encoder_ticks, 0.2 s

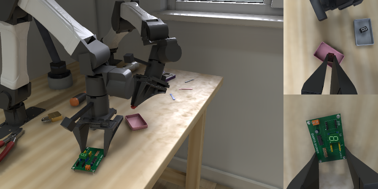R joints 0 15 115 49 96 -100, 387 -359 13, 2 -10 -99, -98 -18 0, 59. L joints 41 56 46 59 62 109, 417 -163 68, -8 -54 -84, -90 40 -17, 12. Camera 733 -842 441, -36 83 -42, 92 39 -2
2050,2213,3354,2610,3138,911,59,2513,2690,2570,2714,2756,3289,12

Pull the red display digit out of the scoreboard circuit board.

2052,2213,3354,2600,3141,911,75,2513,2693,2571,2709,2756,3289,9
